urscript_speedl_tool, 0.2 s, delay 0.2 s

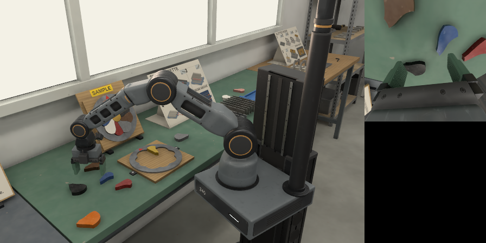R -368 692 1036, 0 100 0, 100 0 -7, 92. Base. Camera 755, -1 43 90, 100 2 0

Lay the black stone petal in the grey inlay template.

speedl(in_tool([-0.068, -0.029, 0.040, 0.00, -0.01, 0.54]), a=5)
rq_move(6)
set_base([0.000, 0.000, 0.00])
